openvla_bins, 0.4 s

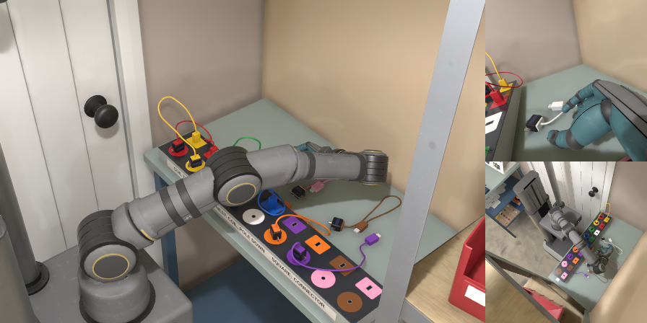R 96 9 1447, -85 39 35, 2 -64 77, 20, tips 12 16 104, 13 62 105, 6 36 62. Base. Camera 1838, 1 -76 -65

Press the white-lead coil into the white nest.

114 129 131 128 127 129 36 128 131 128 129 124 128 128 128 128 128 128 128
